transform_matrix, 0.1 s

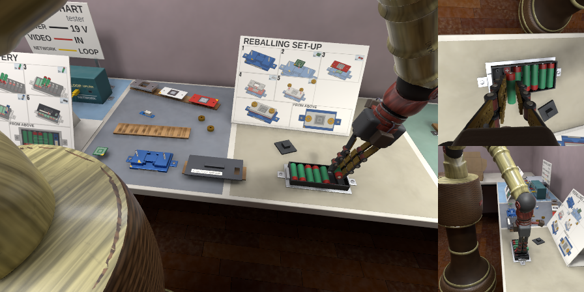R 582 -432 60, -7 23 -97, -28 93 24, 17. Base. Camera 20 -302 569, 67 28 -69, 41 -91 2
matrix: -0.958 -0.279 -0.073 0.582 -0.288 0.929 0.231 -0.432 0.004 0.242 -0.970 0.060; gripper: 0.017
base: 0.000 0.000 0.000

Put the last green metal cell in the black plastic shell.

matrix: -0.957 -0.280 -0.074 0.582 -0.289 0.929 0.231 -0.430 0.004 0.242 -0.970 0.060; gripper: 0.000
